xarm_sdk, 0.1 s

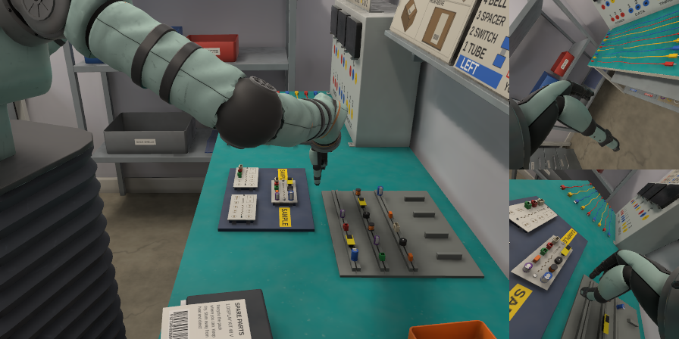R 400 -517 69, 3 1 -100, 98 17 3, 11, tips 13 22 104, 13 56 106, 6 36 62. L 554 82 255, 0 0 -100, -100 0 0, 81, tips 13 10 103, 18 -89 104, 3 -89 105. Base. Camera -493 -743 511, 84 35 -42, 38 -92 -2
right.set_servo_cartesian([400.2, -517.2, 69.4, 178.2, -0.3, 100.0])
right.set_gripper_position(120)
right.move_thumb(12.8, 22.4, 104.3)
right.move_index(12.5, 56.3, 105.8)
right.move_middle(5.6, 36.3, 62.3)
left.set_servo_cartesian([554.0, 82.2, 255.4, 179.8, 0.1, -90.0])
left.set_gripper_position(850)
left.move_thumb(12.7, 10.3, 103.3)
left.move_index(17.8, -89.0, 104.3)
left.move_middle(3.4, -89.5, 105.3)
base.move(0.0, 0.0, 0.0)

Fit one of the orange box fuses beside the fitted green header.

right.set_servo_cartesian([394.3, -552.4, 69.0, 178.6, -0.1, 83.0])
right.set_gripper_position(119)
right.move_thumb(12.6, 22.4, 104.3)
right.move_index(12.5, 56.9, 105.7)
right.move_middle(5.5, 36.4, 62.4)
left.set_servo_cartesian([554.1, 81.9, 255.5, 179.9, 0.1, -90.0])
base.move(0.1, 0.0, 0.0)
